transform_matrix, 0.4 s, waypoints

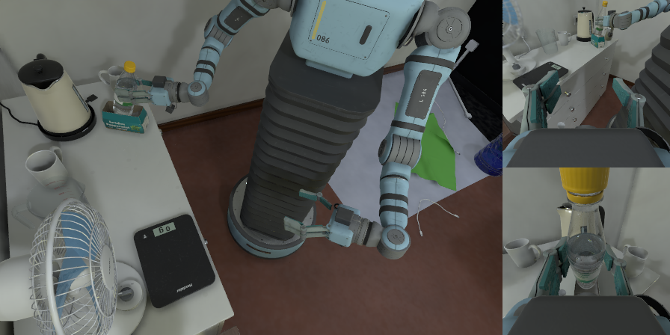R 230 -577 1026, 22 -97 -12, -98 -22 -1, 53. L 432 36 1031, -15 -95 -27, -99 16 -1, 90. Camera 815 -41 1684, -57 -9 -82, -32 94 12
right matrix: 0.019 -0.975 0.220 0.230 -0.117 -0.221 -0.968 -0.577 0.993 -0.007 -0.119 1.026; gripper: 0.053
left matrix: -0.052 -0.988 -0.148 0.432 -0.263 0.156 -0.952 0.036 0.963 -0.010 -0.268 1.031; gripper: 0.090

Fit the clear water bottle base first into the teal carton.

right matrix: 0.065 -0.974 0.218 0.235 -0.317 -0.227 -0.921 -0.599 0.946 -0.009 -0.323 1.022; gripper: 0.045
left matrix: -0.051 -0.988 -0.148 0.432 -0.263 0.156 -0.952 0.036 0.963 -0.010 -0.268 1.031
